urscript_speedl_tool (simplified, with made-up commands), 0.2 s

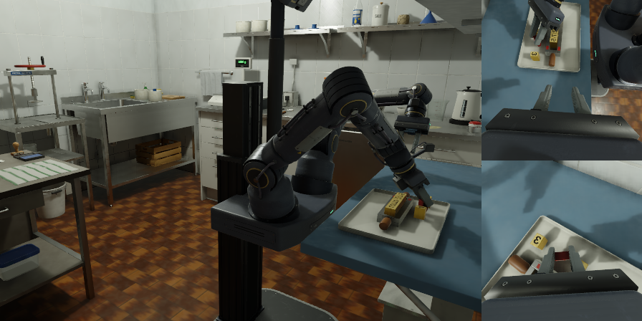R 561 409 1003, 60 80 2, 2 0 -100, 27. L 592 306 1233, -34 81 -47, -81 0 58, 39. Base. Camera 456, 0 27 96, 100 0 0

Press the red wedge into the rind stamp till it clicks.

right: speedl(in_tool([0.073, -0.026, -0.118, 0.17, -0.01, -0.29]), a=5)
right: rq_move(254)
left: speedl(in_tool([0.000, 0.000, 0.000, 0.00, 0.00, 0.00]), a=5)
left: rq_move(164)
set_base([0.000, 0.000, 0.00])
